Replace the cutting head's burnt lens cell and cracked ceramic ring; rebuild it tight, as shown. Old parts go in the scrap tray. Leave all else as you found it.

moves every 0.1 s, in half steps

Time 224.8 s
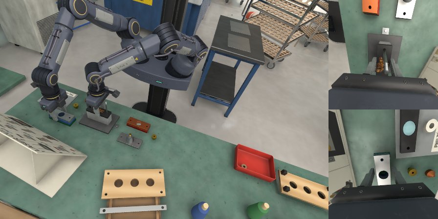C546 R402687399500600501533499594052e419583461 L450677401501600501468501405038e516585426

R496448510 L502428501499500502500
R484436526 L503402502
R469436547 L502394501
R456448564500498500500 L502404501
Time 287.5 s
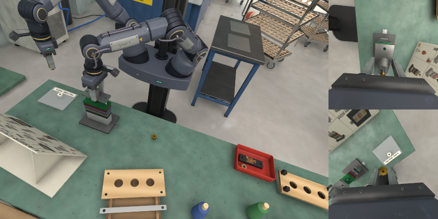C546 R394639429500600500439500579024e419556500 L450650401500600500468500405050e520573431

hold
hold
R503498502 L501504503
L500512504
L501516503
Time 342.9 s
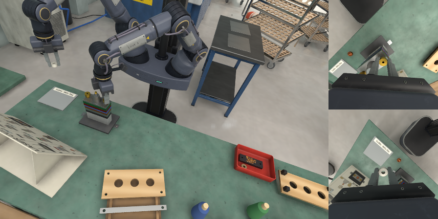C546 R396639432500600500589500545025e427551498 L458653398500600500537500407023e523568435

L502498501502612501500
L502498501502612501500
L502498501502610501500
L502498501502612501500
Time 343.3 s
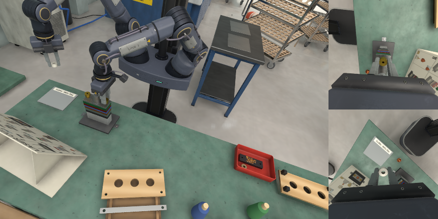C546 R396639432500600500589500545025e427551498 L458653398501600500458500409023e526570430

L502498501502612501500
L502498501502610501500
L502498501502612501500
L502498501502610501500
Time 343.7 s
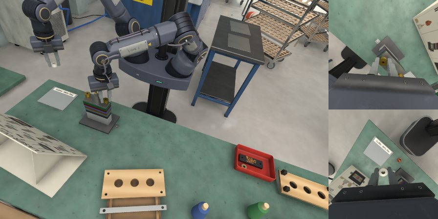C546 R396639432500600500589500545025e427551498 L458653398500600500405500468023e529573426

L502498501500610500500
L503500502500610500500
L503500502502608501500
L503500502502610501500
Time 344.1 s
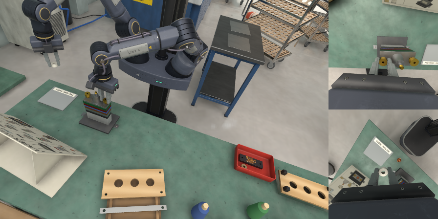C546 R396639432500600500589500545025e427551498 L458653398500600500411500546023e531576422

L503500502500604500500
L503498502500568500500
L503498502500524500500
hold
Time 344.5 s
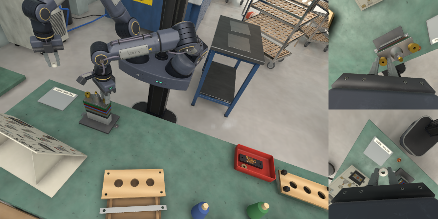C546 R396639432500600500589500545025e427551498 L458653398500600500436500577023e532578420

hold
L503498502500500500510
hold
hold
hold
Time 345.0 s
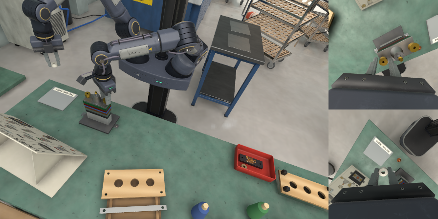C546 R396639432500600500589500545025e427551498 L458653398500600500436500577033e532578420

L502500501502492501500
L502500501500454500500
L502498501500414500500
L502496501500394500500
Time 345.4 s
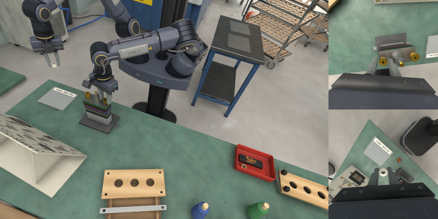C546 R396639432500600500589500545025e427551498 L458653398500600500411500545033e531577422

L503498502500392500500
L503500502498388499500
L502498501498388499500
L502498501500390500500
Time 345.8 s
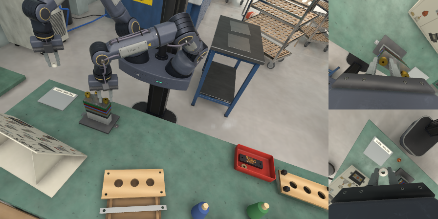C546 R396639432500600500589500545025e427551498 L458653398500600500406500467033e529573425

L502498501499388502500
L503498502500388500500e492492514
L503498502500390500500
L503498499500390500500
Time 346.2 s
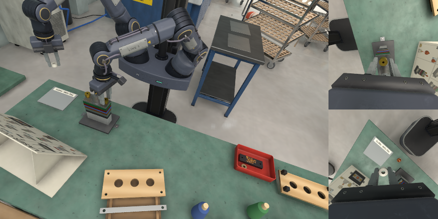C546 R396639432500600500589500545025e427551498 L458653398500600500460500408033e527571429

L502498501500388500500
L503498502500390500500
L503498502500392500500
L502498501500388500500
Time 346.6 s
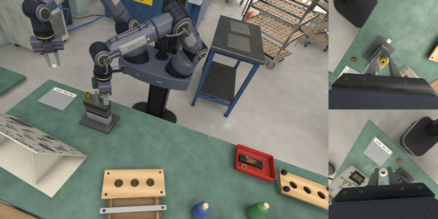C546 R396639432500600500589500545025e427551498 L458653398500600500539500408033e524568433

L502498501500390500500
L503498502500390500500
L503498502500392500500
L502498501500390500500
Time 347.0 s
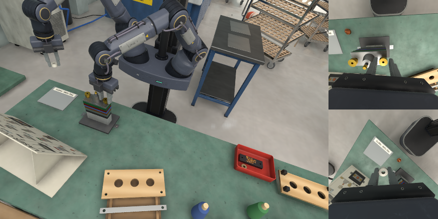C546 R396639432500600500589500545025e427551498 L458653398500600500593500464033e520567438

L502500501500390500500
L502500501500390500500
L503498502500388500500
L503498502500390500500
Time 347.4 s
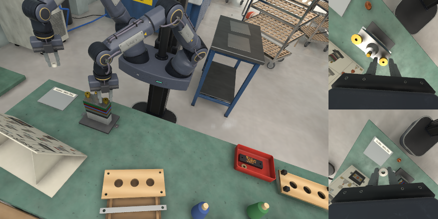C546 R396639432500600500589500545025e427551498 L458653398500600500590500543033e516566443

L503498502500388500500
L503500499500390500500
L503498499500398500500
L502498501500434500500
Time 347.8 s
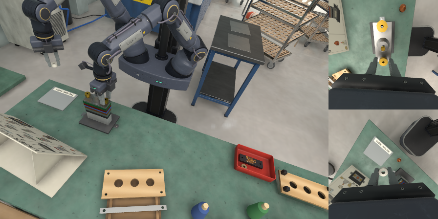C546 R396639432500600500589500545025e427551498 L458653398500600501537499593033e512567448

L503498502498474499500
hold
L502498501500500500500
L502498501
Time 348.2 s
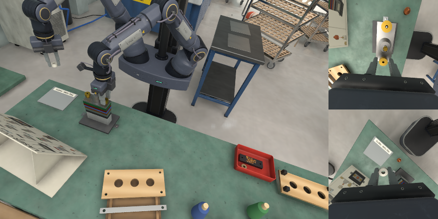C546 R396639432500600500589500545025e427551498 L458653398500600500532500595033e511567449

L503500502500500500468
L503500502
hold
hold
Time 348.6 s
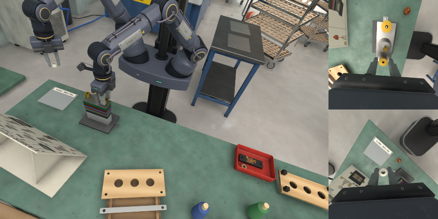C546 R396639432500600500589500545025e427551498 L458653398501600500532500595025e511567449

hold
hold
L502498501499508502500
L502498501499546502500
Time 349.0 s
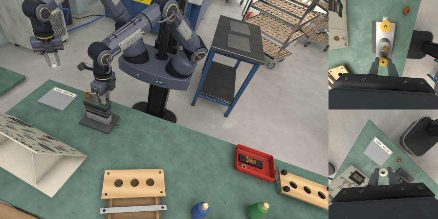C546 R396639432500600500589500545025e427551498 L458653398500600500537500593024e512567449

L502498501500586500500
L502498501500608500500
L502498501502610501500
L502498501502610501500
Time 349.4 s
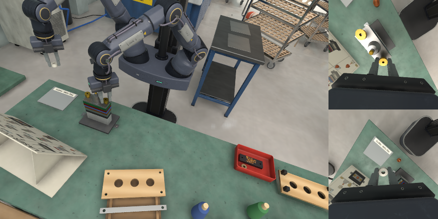C546 R396639432500600500589500545025e427551498 L458653398500600500591500541024e515566444

L502498501502612501500
L502498501500610500500
L502498501500612500500
L502498501500610500500
